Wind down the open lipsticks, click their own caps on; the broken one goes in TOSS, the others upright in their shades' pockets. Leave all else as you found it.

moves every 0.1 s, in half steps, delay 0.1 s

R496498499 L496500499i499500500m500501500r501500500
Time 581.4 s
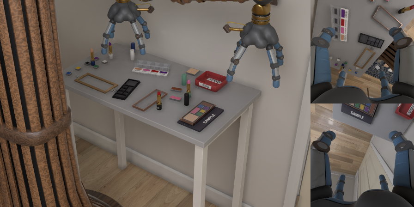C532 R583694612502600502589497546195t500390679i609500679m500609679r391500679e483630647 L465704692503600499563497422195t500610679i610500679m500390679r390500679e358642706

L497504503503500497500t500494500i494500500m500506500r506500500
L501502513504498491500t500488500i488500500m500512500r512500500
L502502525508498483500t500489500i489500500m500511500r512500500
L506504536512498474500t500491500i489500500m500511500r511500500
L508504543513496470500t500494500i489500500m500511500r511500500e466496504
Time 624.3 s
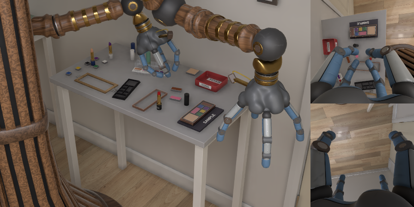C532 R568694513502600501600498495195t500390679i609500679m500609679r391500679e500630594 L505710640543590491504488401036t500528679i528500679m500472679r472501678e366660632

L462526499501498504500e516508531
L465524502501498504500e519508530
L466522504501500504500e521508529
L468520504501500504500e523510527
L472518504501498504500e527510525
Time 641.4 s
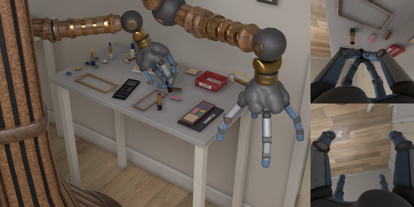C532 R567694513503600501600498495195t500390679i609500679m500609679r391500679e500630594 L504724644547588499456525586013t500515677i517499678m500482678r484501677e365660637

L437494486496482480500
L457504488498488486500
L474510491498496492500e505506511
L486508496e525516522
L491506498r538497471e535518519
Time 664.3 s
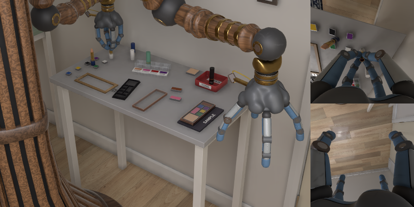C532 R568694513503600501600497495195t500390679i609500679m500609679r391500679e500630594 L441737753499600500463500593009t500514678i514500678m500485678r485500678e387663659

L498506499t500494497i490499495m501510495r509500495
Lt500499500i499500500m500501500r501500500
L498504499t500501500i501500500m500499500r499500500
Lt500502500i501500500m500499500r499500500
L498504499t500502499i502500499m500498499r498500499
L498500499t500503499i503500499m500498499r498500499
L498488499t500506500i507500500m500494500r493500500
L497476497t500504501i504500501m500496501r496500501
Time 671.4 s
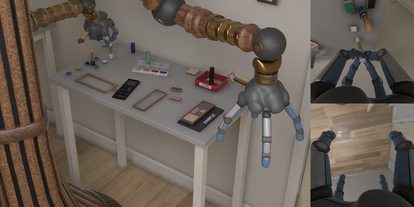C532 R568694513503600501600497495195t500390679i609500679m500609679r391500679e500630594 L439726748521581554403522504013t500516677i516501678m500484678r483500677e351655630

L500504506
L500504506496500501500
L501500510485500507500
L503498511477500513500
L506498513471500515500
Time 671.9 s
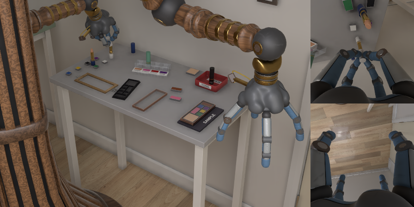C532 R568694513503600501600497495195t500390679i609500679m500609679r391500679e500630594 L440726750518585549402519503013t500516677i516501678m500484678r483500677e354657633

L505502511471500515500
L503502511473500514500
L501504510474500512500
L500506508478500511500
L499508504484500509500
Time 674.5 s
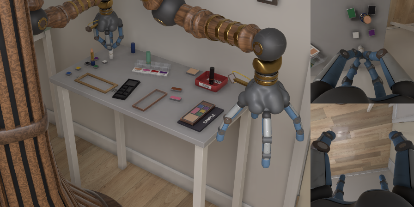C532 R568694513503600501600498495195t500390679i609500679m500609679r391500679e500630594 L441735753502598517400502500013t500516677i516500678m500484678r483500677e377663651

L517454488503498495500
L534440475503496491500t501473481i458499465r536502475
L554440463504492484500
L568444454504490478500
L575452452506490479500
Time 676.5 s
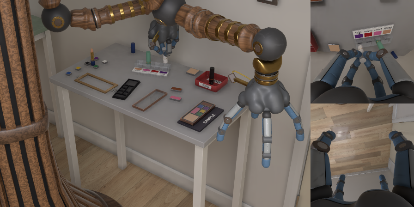C532 R568694513503600501600497495195t500390679i609500679m500609679r391500679e500630594 L505726716503593537406515468013t500516677i516501678m500484678r483500677e398663657

hold
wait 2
Lt501472480m500542464r535501475
L496504499
L498508501501500502500
L500512500501500504500
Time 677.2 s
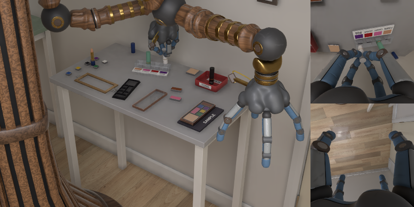C532 R568694513503600501600497495195t500390679i609500679m500609679r391500679e500630594 L505726716503593536406515469013t500516677i516501678m500484678r483500677e398663657

L500512500501500504500
L498512501
L496512501498500501500
L497512503496500501500
L497510505494500502500
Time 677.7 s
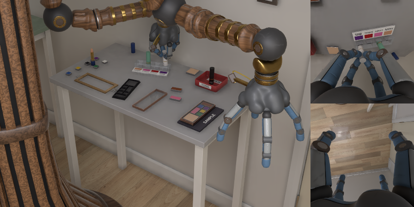C532 R568694513503600501600498495195t500390679i609500679m500609679r391500679e500630594 L505729716501593536406513468013t500516677i516501678m500484678r483500677e399663658

L500510506490500503500
L500510508489500503500
L500510508487500504500
L500510508487500504500
L500508508489500503500
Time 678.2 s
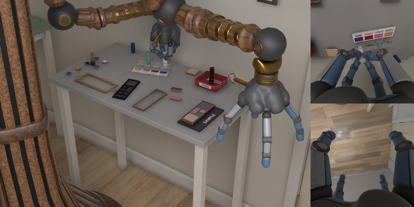C532 R568694513503600501600498495195t500390679i609500679m500609679r391500679e500630594 L505732718498596528406507467013t500516677i516501678m500484678r483500677e403662660

L498508509489500503500
L498510507490500503500
L499512504492500500500
L499510502
L498506501498500501500
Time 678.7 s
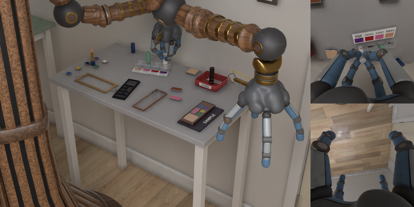C532 R568694513503600501600497495195t500390679i609500679m500609679r391500679e500630594 L506734719495598518406501467013t500516677i516501678m500484678r483500677e408661663

hold
Lt501472481r535501477
hold
Lt500485492i476500485m500524485r519501490
L498502499t500500499i499500500m500501500r501500500
Lt500501500i501500500m500499500r499500500
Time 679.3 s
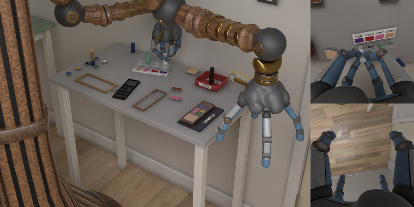C532 R568694513503600501600498495195t500390679i609500679m500609679r391500679e500630594 L506734720494598518406501467014t500517678i517501679m500484678r482500678e409661664

L498502499t500501499i501500499m500499499r499500499
L496500501t500501499i501500499m500499499r499500499
Lt500502499i502500499m500498499r498500499
L498498499t500502500m500497500r497500500
Lm500498500r498500500
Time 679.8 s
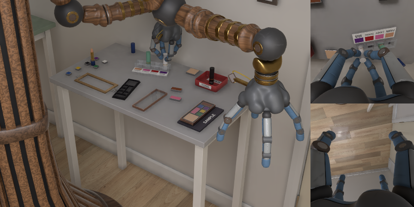C532 R568694513503600501600497495195t500390679i609500679m500609679r391500679e500630594 L506733720494598518406501467021t500521678i520501678m500480678r479500678e409661663

L498492499i503499500m500497500
L496480501t500502501m500498501r499500501
L482468501501494496500t500506501i507499501m500494501r495500501
L457460503502482491500
L437462505503466482500
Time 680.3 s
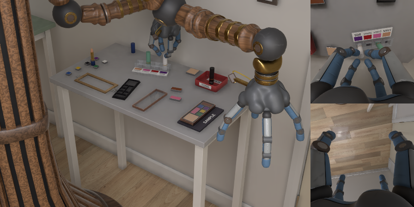C532 R568694513502600501600498495195t500390679i609500679m500609679r391500679e500630594 L504728720496598518407503464030t500525679i525500678m500475679r475500679e407661663

L427470507505450474500m500498500r498500500
L423482507503438470500t500501500
L423486507499432469500
L425488506497430470500
L423490509495430470500
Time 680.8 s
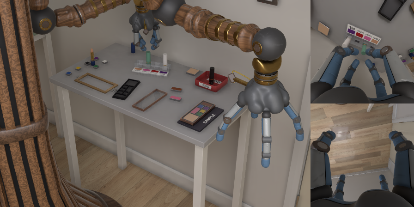C532 R567694513503600501600497495195t500390679i609500679m500609679r391500679e500630594 L485720721511597521441524422035t500528679i528500679m500473679r473500679e384664653

L419492508493428471500
L416492507492426473500
L416494507490426474500
L416494507490426474500
L414496507489424476500
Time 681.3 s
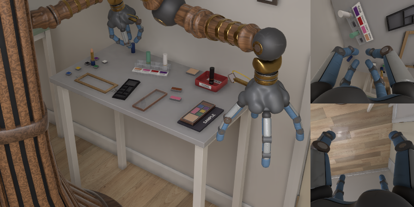C532 R568694513503600501600497495195t500390679i609500679m500609679r391500679e500630594 L464716723520595525512523403035t500528679i528500679m500473679r472500679e364661640

L414498505487424479500e491494484
L414500507488424481500e481494499
L414500507490424480500e478494504
L414504507490422482500e481496506
L414506505493422483500e483496507
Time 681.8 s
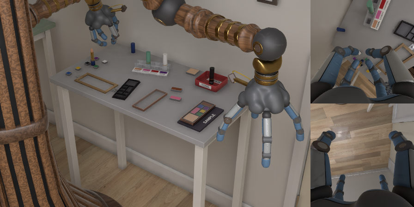C532 R568694513503600501600498495195t500390679i609500679m500609679r391500679e500630594 L441715726520593530577504436035t500528679i528500679m500473679r472500679e350655629

L416510505495430485500e483496507
L414516507496438487500e484496509
L429522507497456490500e499502511
L455524503501478496500e508510519
L475520501502492499500e513516529
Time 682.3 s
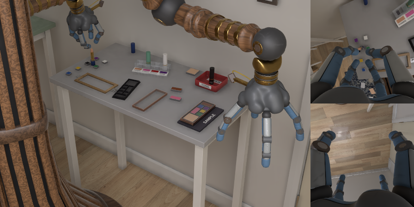C532 R568694513503600501600497495195t500390679i609500679m500609679r391500679e500630594 L420718728513593535599491486035t500528679i528500679m500473679r472500679e337648623

L487514500500498500500e522520531
hold
hold
hold
L500504506498500501500t500495500i495500500m500505500r505500500
L502508514494500502500
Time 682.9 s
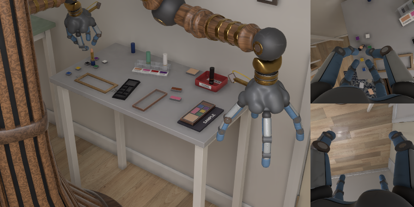C532 R568694513503600501600497495195t500390679i609500679m500609679r391500679e500630594 L419720728512593535599491488034t500527679i527500679m500473679r473500679e335647624

L504512522487500504500t500499499i497500499m500502499r502500499
L506518527480500508500t500495497i491500495m500509496r509500496
L507528529474500510500t500498500i496500499m500503499r503500499
L508534527470500511500t500494498i491500497m500508497r508500497
L506538521468500512500t500491496i487500494m500512494r512500494
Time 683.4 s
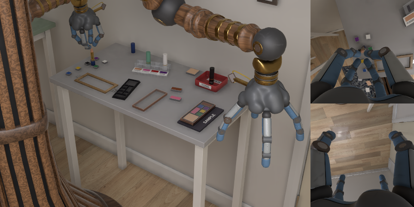C532 R568694513503600501600498495195t500390679i609500679m500609679r391500679e500630594 L421725734507598519599495489021t500521677i519500677m500481677r481500677e347654633

L504538513472500511500t500501501i504500502m500497502r497500502
L500540506481500508500t500503502i504500502m500496502r496500502
L496538501490500503500t500505504i507500505m500493505r493500505
L496530499t500498501i500500502m500500502r500500502
L496520499500500500500t500497501i498500502
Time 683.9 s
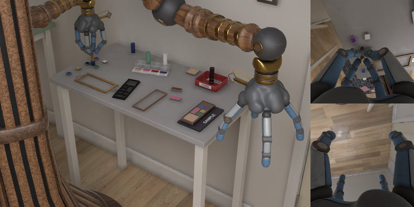C532 R568694514503600501600497495195t500390679i609500679m500609679r391500679e500630594 L422735736500600500599500489020t500520678i519500678m500480678r480500678e362661644

Lt500495500i496500500m500504500r504500500
Lt500496500i495500500m500505500r504500500
Lt500495500i494500500r504500500
Lt500499500i499500500m500501500r501500500
Lt500495496i492500494m500508495r508500495
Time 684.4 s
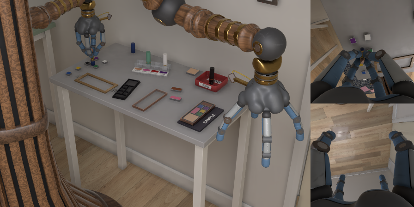C532 R568694513503600501600498495195t500390679i609500679m500609679r391500679e500630594 L422736736500600500599500489012t500515680i515500680m500484680r484500679e363661645

Lt500490493i484500489m500516490r515500490
L498504499t500486491i479500486m500520487r520500487
L498506499t500487493i480500488r519499489
L498510499500506500500i481500488m500518489
L498508499500542500500
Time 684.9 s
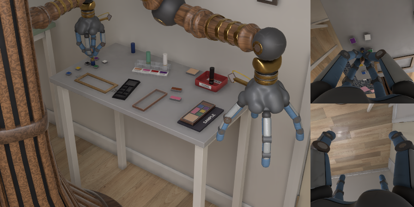C532 R568694513503600501600497495195t500390679i609500679m500609679r391500679e500630594 L422737736500600500599500489008t500514678i514500678m500486678r486500678e363661644

L496508499500578500500
L496508499500596500500e514506538
L496508499500600500500
L496508499500600500500
L496508499499602498500
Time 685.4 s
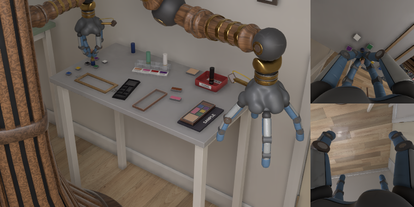C532 R568694513503600501600498495195t500390679i609500679m500609679r391500679e500630594 L422737736500600500564500423008t500514678i514500678m500486678r486500678e359660648

L496508499499604498500
L496508499500604500500e514504540
L496508499500604500500e511502543
L496508499500608500500e511502543
L496508499500610500500e510502545
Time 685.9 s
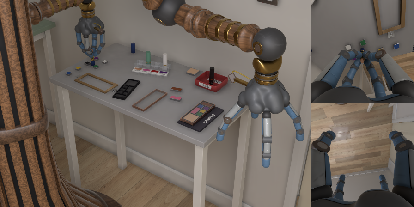C532 R568694513503600501600498495195t500390679i609500679m500609679r391500679e500630594 L422737736500600500471500404008t500514678i514500678m500486678r486500678e351658653

L496508499500608500500e507500550
L496508501499608498500
L496508501499610498500
L496508501500610500500
L496508501502610499500e493486580
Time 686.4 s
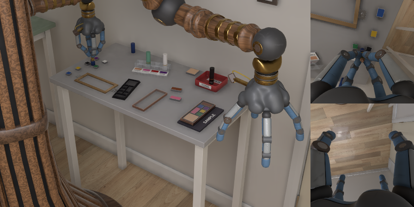C532 R568694513503600501600498495195t500390679i609500679m500609679r391500679e500630594 L422737736500600499403500475008t500514678i514500678m500486678r486500678e341653664

L496508501499608498500e488478591
L496508501499608498500
L496508501499610498500
L496506501500610500500
L496506501500588500500t500493496i489501494m501510494r510500494
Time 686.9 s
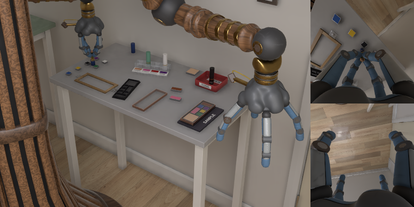C532 R568694513503600501600498495195t500390679i609500679m500609679r391500679e500630594 L422737736499600500429500570008t500514678i514500678m500486678r486500678e328643684

L496504501499546498500t500499500i499500500m500501500r501500500
L496502501t500501500i501500500m500499500r499500500
L498500499t500502500i501500500m500499500r499500500
L498500499502480499500t500502499i502500499m500499499r498500499
L498500499502436499500t500502499m500499499
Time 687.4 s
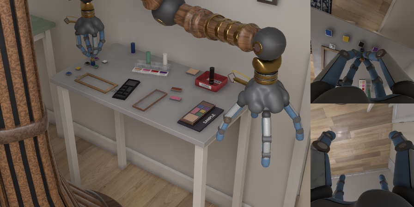C532 R568694514503600501600497495195t500390679i609500679m500609679r391500679e500630594 L421737736500600500451500587013t500516678i516500679m500483678r483500678e325636694

L498500499500404500500r498500500
L498500499500394500500t500501500i502500500m500499500r499500500
R497504497500500500500 L498500499501392502500t500502501i502500501m500499501r499500501
L498500501501392502500i502500501m500498501r499500501
L497502503501392502500r499500501e594552451
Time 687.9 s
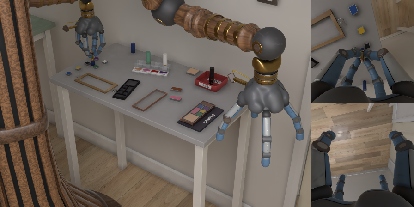C532 R567694513503600501600497495195t500390679i609500679m500609679r391500679e500630594 L422737736501600499400501504017t500519678i518500678m500482678r481500678e336650669

L497502503501394502500
L498502501502394501500i501500500
R497502497 L496500501502392501500
L497500503501392502500
L498500501501394502500e586528487
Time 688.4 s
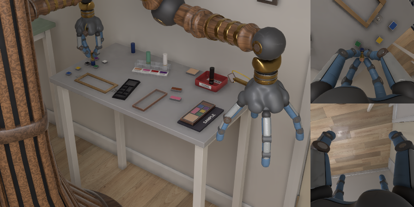C532 R567694513503600501600497495195t500390679i609500679m500609679r391500679e500630594 L421737736500600500437500422019t500519678i519500678m500481679r481500679e345656657

L498502501500394500500
L496502501500396500500
L496502501500396500500
L498502501501398502500
L498502499501398502500t500497500i497500500m500503500r504500500
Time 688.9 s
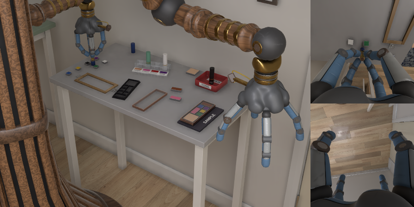C532 R568694513503600501600497495195t500390679i609500679m500609679r391500679e500630594 L422737736500600500532500405019t500519678i519500678m500481679r481500679e355659649

L498502499500400500500t500496500i496500500m500504500r505500500e555514510
L496502499502402499500t500496500i496500500m500505500r505500500
L496504499500402500500t500496500i495500500m500505500r505500500
L496502499500404500500t500499500i498500499m500502499r502500499
L498504499500436500500t500494496i490500494m500509494r510500494
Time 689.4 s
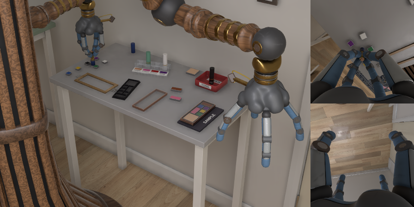C532 R567694513503600501600497495195t500390679i609500679m500609679r391500679e500630594 L422736736500600500595500470011t500515679i516500680m500484680r485500680e361660645

L498506499500476500500t500489493i483500489m500517489r517500489
L498508499t500487492i480500488m500520488r520500487
L498510499500504500500
L498510499500534500500
L498508499500574500500
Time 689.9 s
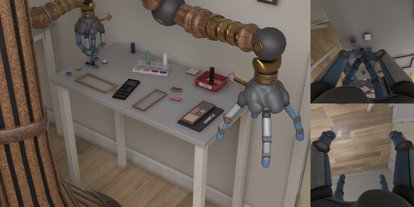C532 R567694513503600501600497495195t500390679i609500679m500609679r391500679e500630594 L421737736500600500598500480008t500514678i514499678m499486678r486500678e363661645

L498508499500596500500i482501489m501518489
L498510499500600500500e514504538
L498510499499600498500
L498508499499602498500
L496508499500604500500
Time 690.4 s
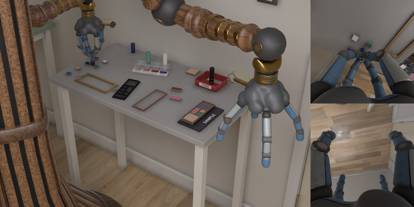C532 R567694513503600501600497495195t500390679i609500679m500609679r391500679e500630594 L422737736500600500543500410008t500514678i514499678m499486678r486501678e357659649

L498508499500606500500
L498508499500606500500e513504542
L495510497500604500500e510504545
L495508497499606498500i482502489m502518489r519498489e511504545
L496508499499608498500e510502547
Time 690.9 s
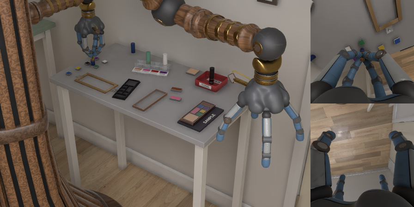C532 R568694513503600501600497495195t500390679i609500679m500609679r391500679e500630594 L422737736500600500458500409008t500514678i514499678m499486678r486501678e351658654

L498510499500608500500e507498552
L498508499500610500500e503496558
L496508499500610500500e499494565
L496508499499610498500e495490573
L496508499499610498500e493484581
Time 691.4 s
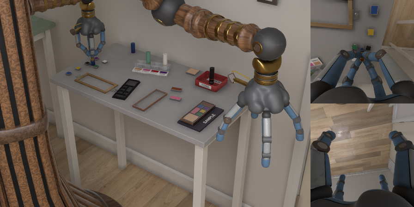C532 R568694513503600501600497495195t500390679i609500679m500609679r391500679e500630594 L422737736499600500401499489008t500514678i514499678m499486678r486501678e340653665

L498508499499610498500e496478591
L496508501500610500500
L497508503502610499500
L497508503499600498500
L497508503499562498500i482503489m503518489
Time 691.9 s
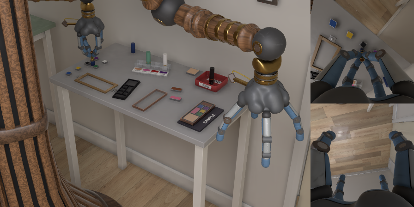C532 R567694513503600501600497495195t500390679i609500679m500609679r391500679e500630594 L422737736499600500445500584008t500514678i514499678m499486678r486501678e326639690

hold
R498502499
hold
Lt500492495i487502493m502513493r513498492
L498506501t500498499i496501498m501504498r504499498
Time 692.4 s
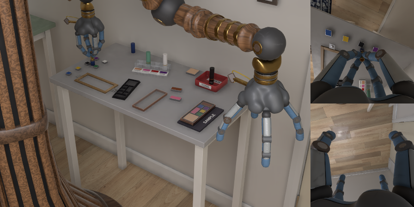C532 R567694513503600501600497495195t500390679i609500679m500609679r391500679e500630594 L422737736500600500453500588009t500514678i515499678m499486678r486501678e325637693

Lt500501500i501500500m500499500r499500500
Lt500501500i501500500m500499500r499500500
L496504499t500502500i501500500m500498500r498500500
L496500499t500502500i502500500m500498500r498500500
L496494501t500505500i505500500m500495500r494500500
L498484501t500505500i505500500m500495500r494500500
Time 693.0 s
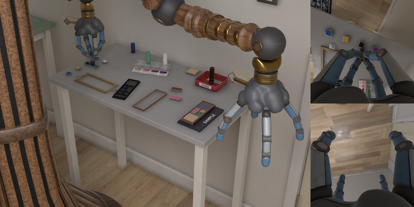C532 R568694514503600501600497495195t500390679i609500679m500609679r391500679e500630594 L421737736500600500453500588015t500517678i518499678m499483678r483501678e325637692

L501474502502500499500i503500500r496499500
L508464506507494496500t500507501i507500501m501493501r492499501
L521458513512484492500m501493501
L531462518517474488500
L537472520522466483500r498500500
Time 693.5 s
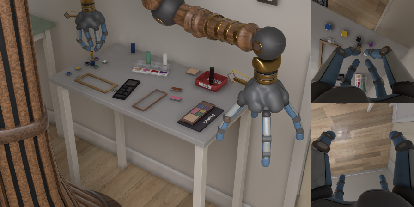C532 R567694514503600501600497495195t500390679i609500679m500609679r391500679e500630594 L425728738504600506446497584033t500527679i526499679m500474679r474500679e324637691

L545478526523458480500
L554478532518452478500
L564480537514448477500
L570484544510444476500e618568475
L574490544503442474500e633566483
